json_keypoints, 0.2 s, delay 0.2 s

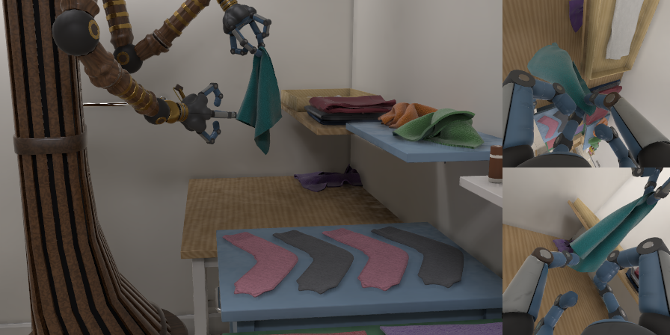R 448 -61 1072, 86 49 -12, 50 -87 0, 47, tips 0 -32 177, 34 0 132, 0 35 179, -34 0 133. L 590 5 1280, 48 -27 -83, 74 63 23, 3, tips 0 8 177, 34 0 132, -4 -14 180, -34 0 132. Camera 46 -1943 1282, 25 95 -20, 97 -26 -1
{"right": {"points": [344.1, -119.6, 1086.1, 431.1, -31.7, 1071.7, 464.1, -89.5, 1071.9], "thumb": [0.0, -31.5, 176.5], "index": [34.0, 0.1, 132.2], "middle": [0.1, 34.6, 179.0], "ring": [-34.1, -0.2, 132.7]}, "left": {"points": [532.4, 37.3, 1379.8, 598.9, 12.7, 1282.3, 582.0, -1.8, 1277.1], "thumb": [0.0, 8.1, 177.5], "index": [34.3, -0.4, 132.0], "middle": [-4.0, -14.4, 180.0], "ring": [-33.8, 0.2, 132.2]}}

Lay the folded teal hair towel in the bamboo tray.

{"right": {"points": [378.0, -102.4, 1106.5, 456.2, -10.4, 1075.9, 493.2, -65.9, 1076.5], "thumb": [0.0, -31.6, 176.6], "index": [34.4, 0.2, 132.2], "middle": [0.1, 34.7, 179.0], "ring": [-34.4, -0.2, 132.8]}, "left": {"points": [532.4, 37.4, 1379.9, 597.8, 11.8, 1282.1, 583.0, -0.8, 1277.5], "thumb": [0.0, 3.6, 174.9], "index": [34.0, -0.4, 132.4], "middle": [-0.1, -5.0, 175.3], "ring": [-33.5, 0.4, 133.0]}}
